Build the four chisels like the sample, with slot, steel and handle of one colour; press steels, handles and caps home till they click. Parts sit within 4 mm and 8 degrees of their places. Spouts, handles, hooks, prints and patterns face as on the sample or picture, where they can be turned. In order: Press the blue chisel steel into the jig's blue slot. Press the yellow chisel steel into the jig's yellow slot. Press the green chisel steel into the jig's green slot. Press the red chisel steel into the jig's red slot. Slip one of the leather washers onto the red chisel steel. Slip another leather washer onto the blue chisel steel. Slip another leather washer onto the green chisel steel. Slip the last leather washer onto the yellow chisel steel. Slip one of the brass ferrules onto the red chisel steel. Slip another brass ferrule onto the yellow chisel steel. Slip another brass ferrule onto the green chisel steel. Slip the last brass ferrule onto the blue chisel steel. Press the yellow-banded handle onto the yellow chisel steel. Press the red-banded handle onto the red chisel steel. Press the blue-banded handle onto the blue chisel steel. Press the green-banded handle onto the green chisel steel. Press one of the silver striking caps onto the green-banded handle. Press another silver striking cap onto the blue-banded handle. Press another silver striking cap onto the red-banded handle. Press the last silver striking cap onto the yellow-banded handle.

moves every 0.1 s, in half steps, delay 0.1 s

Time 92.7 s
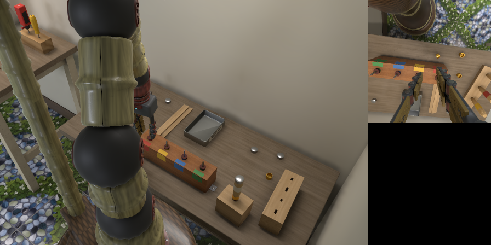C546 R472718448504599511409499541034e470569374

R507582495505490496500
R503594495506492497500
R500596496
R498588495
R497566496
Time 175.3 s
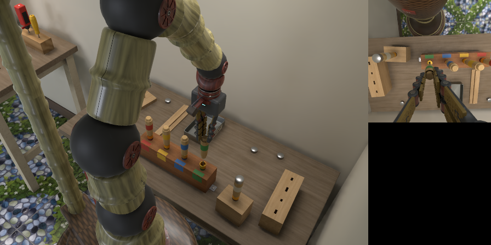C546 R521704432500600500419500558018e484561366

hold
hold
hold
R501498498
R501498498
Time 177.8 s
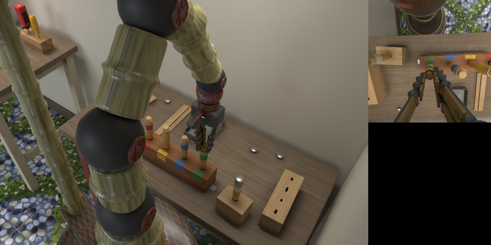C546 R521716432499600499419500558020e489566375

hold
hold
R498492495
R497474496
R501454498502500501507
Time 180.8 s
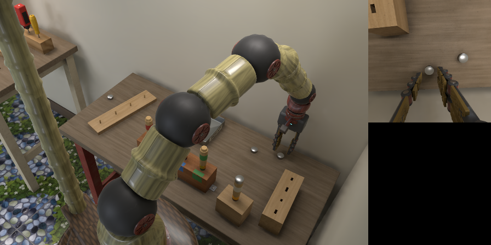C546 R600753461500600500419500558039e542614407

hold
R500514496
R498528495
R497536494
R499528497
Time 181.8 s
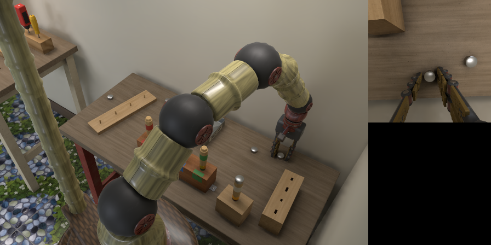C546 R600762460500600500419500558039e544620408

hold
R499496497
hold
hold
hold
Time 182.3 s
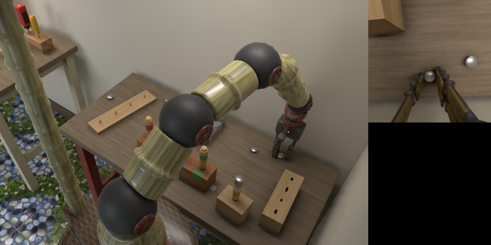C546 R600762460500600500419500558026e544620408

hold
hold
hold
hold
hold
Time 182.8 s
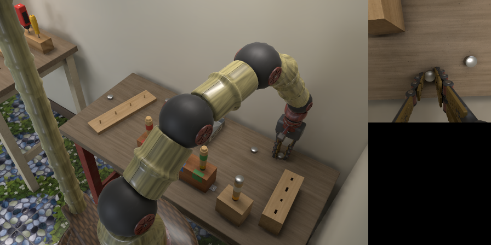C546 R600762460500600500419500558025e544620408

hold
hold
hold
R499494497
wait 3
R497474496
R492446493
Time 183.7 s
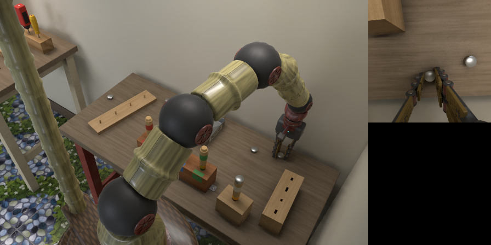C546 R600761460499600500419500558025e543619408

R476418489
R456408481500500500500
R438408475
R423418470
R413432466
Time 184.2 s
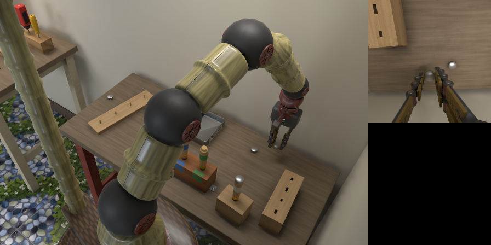C546 R587739456501600501419500558025e531598401

R410440465
R406444463
R402444462
R402446462
R402446462
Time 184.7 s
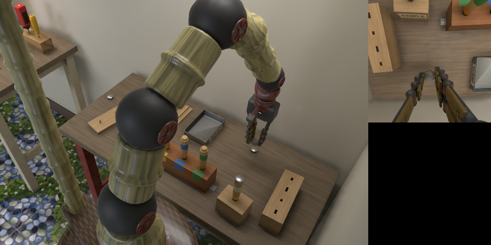C546 R562724447501600501419500558025e513580390

R405446462
R405446462
R402448462
R404448463
R406450464
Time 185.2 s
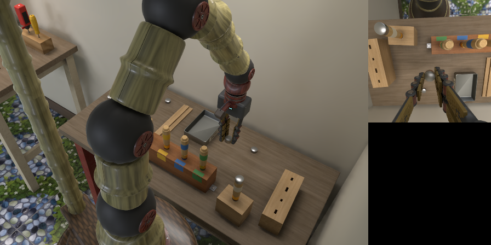C546 R536710437501600501419500558025e493567376

R412458466
R431476472
R456494481
R480502491
hold
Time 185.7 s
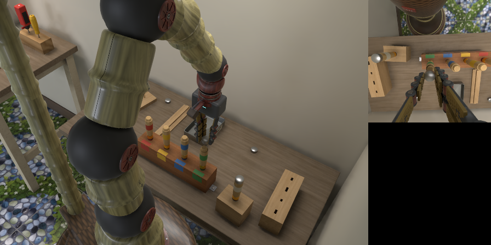C546 R521705432500600500419500558025e484563367

R499498497
hold
hold
hold
R499510497
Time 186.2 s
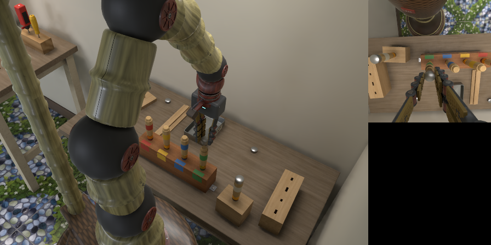C546 R520706432500600500419500558025e484563367

R499524497
R499530497
R500524496
R500516496
R498512495
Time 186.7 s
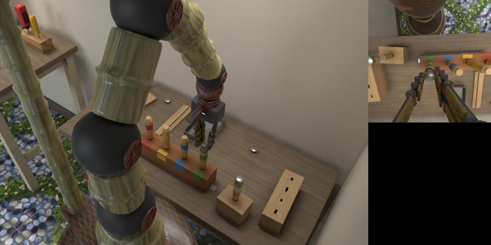C546 R521713432500600500419500558025e487565371

R497514496
R499514497
R500514496
R498512495
R497514494
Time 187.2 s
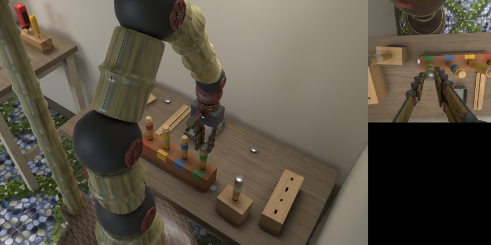C546 R520716431500600500419500558025e488566373

hold
hold
R497504496
R499498497500500500513
hold
hold
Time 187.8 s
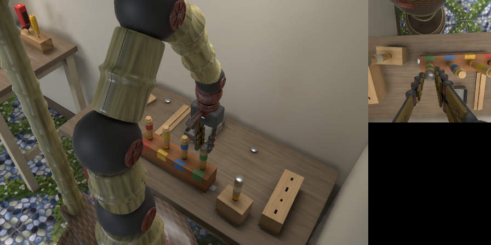C546 R520716432500600500419500558025e488566373

hold
R499496497
hold
hold
hold
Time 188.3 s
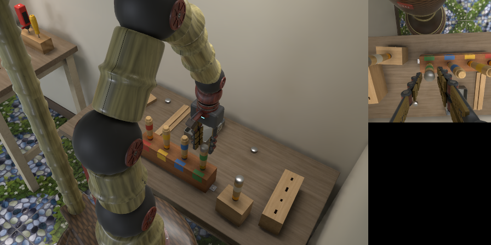C546 R520715432500600500419500558038e487566373

R500494496
R499476497
R501456498
R511444504
R525448513
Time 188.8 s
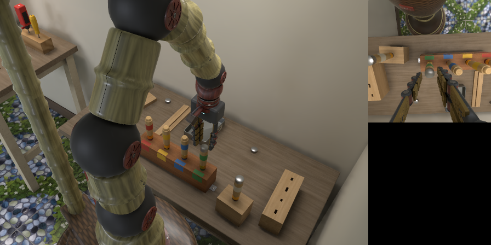C546 R521708432500600501419500558038e485563368

R547478530
R564516542
R572542548
R572554548
R569558545
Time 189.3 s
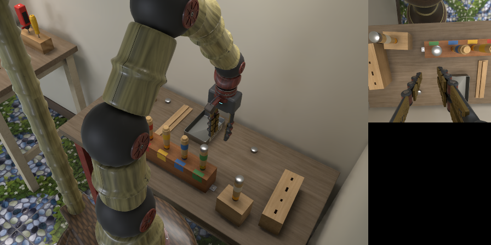C546 R537713443499600500419500558038e496569381

R568558542
R570558543
R571560545
R571560545
R571560545
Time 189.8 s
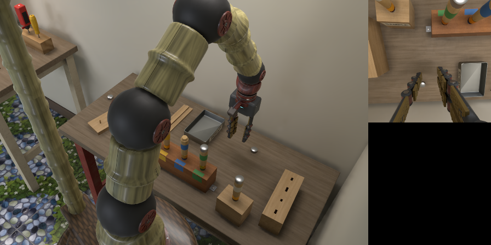C546 R554727455499600500419500558038e509581395

R569560545
R567562544
R559566539
R549568531
R529556518
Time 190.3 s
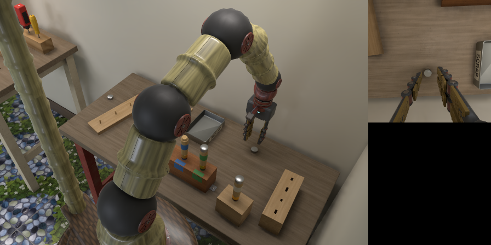C546 R573747467499600499419500558038e526603410

R514540508
R502518501
hold
R499496497
hold
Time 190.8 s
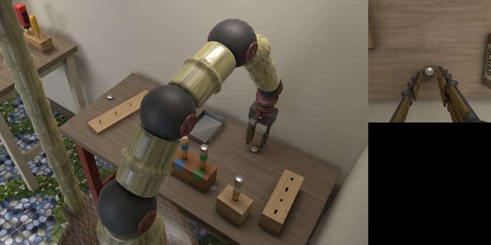C546 R575753468500600500419500558038e528607412

hold
hold
R499512497
R499528497
R500536496
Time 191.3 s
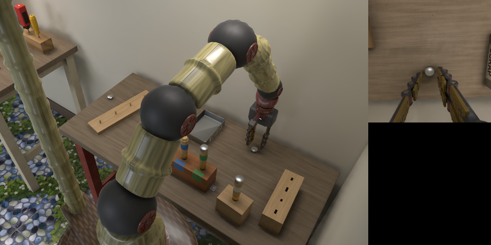C546 R575756468500600500419500558038e529610413

R499530497
R497522496
R497514496
hold
hold
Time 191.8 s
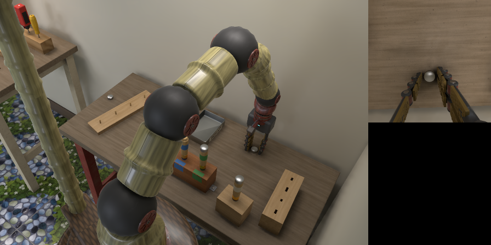C546 R575762468500600500419500558038e530614414

R501496498500500500462
hold
hold
hold
hold
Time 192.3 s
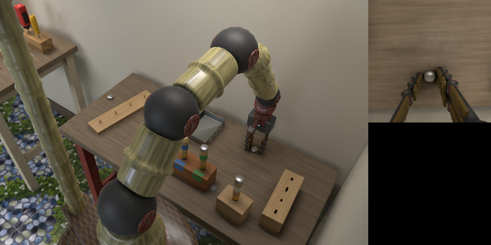C546 R575762468500600500419500558037e530614414

hold
hold
hold
hold
hold
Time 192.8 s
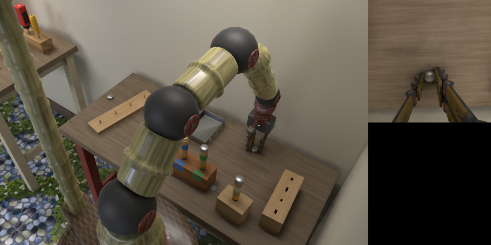C546 R575762468500600500419500558025e530614414

hold
hold
R497474496
R496450495
R484422491
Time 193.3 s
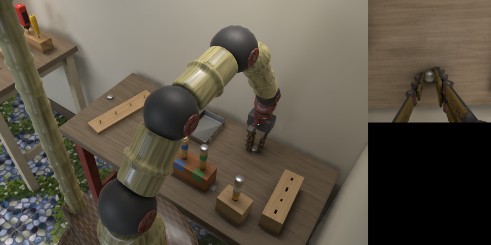C546 R575758468500600500419500558025e529610413

R469410485
R453404481
R440410476
R428422472
R422430471
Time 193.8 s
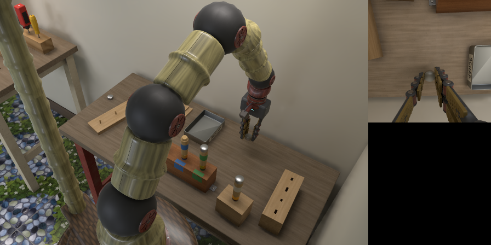C546 R562735464501600501419500558025e516591403

R415436467
R412440466
R410446465
R408450464
R408450464
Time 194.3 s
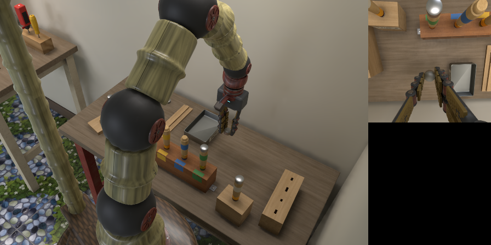C546 R538720455501600501419500558025e500576391

R410450465
R410448465
R407450465
R409454466
R417462468
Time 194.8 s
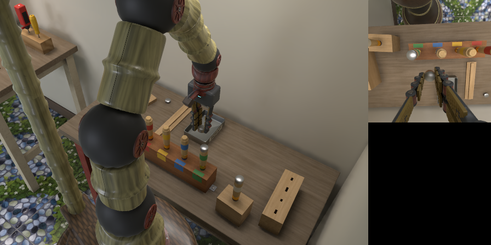C546 R516709448501600501419500558025e487567379

R438480475
R459498482
R481504492
hold
R499496497
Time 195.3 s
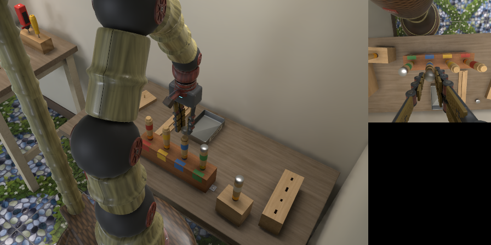C546 R504706444500600500419500558025e480564372

R498496495
hold
hold
R499514497
R499530497
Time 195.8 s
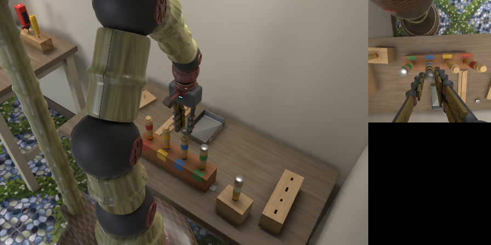C546 R504707443500600500419500558025e481564373

R499532497
R499524497
R500518496
R500516496
R498516495
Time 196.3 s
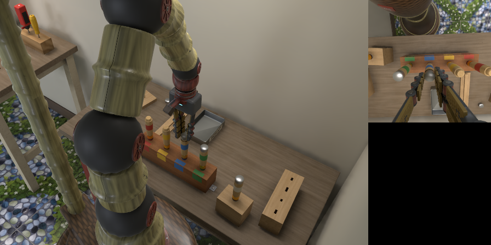C546 R504715443500600500419500558025e482567377

R498516495
R498514495
hold
hold
R498506495
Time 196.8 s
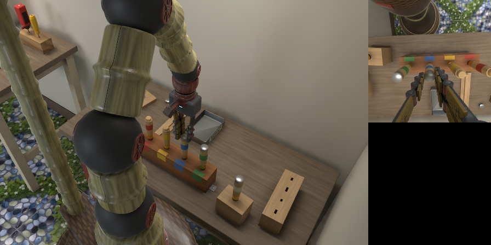C546 R504715443500600500419500558025e482567378

R499498497500500500513
hold
R499496497
hold
hold
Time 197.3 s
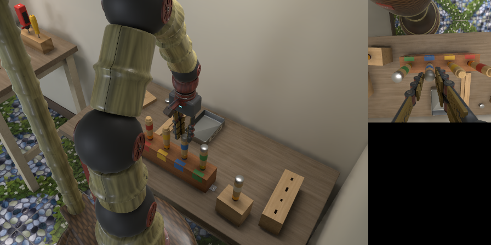C546 R504715443500600500419500558031e482567378

hold
R500494496
R500474500
R497454510
R492448539500498500500
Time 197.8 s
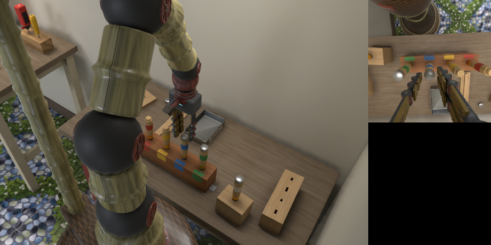C546 R504711444500600500419500558038e481565375

R486460568
R482490591500498500500
R481520601500498500500
R481540601500496500500
R480546599502496501500
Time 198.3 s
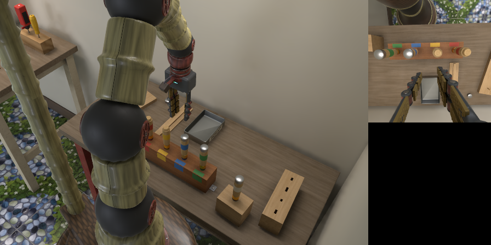C546 R499711468501600499417501556038e482572392

R481548594
R481548594
R482548595504498500500
R481548597504496500500
R481548597
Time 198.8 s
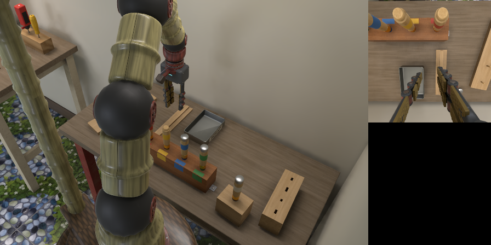C546 R494725495500600499416501554038e482587415

R481548597502498501500
R482550595502498501500
R482550595
R481548597504496500500
R481548597
